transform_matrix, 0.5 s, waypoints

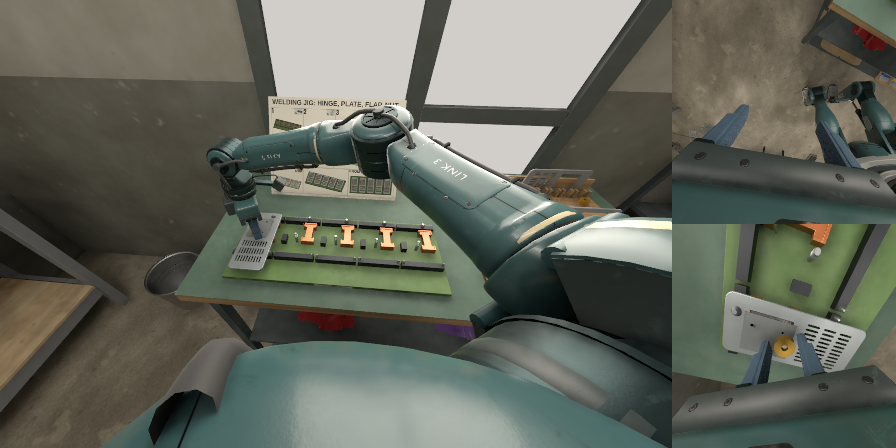R 556 -15 53, 0 0 -100, -100 1 0, 36. L 309 331 210, 0 0 -100, -35 -94 0, 94. Base. Head -25 46. Camera 102 -34 486, 63 -30 -72, -43 -91 0
right matrix: -0.009 -1.000 -0.001 0.556 -1.000 0.009 0.000 -0.015 0.000 0.001 -1.000 0.053; gripper: 0.036
left matrix: 0.939 -0.345 -0.003 0.309 -0.345 -0.939 0.002 0.331 -0.004 -0.001 -1.000 0.210; gripper: 0.094
base: 0.000 0.000 0.000
head: -0.439 0.799

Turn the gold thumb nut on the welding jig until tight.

right matrix: 0.497 -0.868 -0.001 0.556 -0.868 -0.497 0.000 -0.014 -0.001 0.001 -1.000 0.054
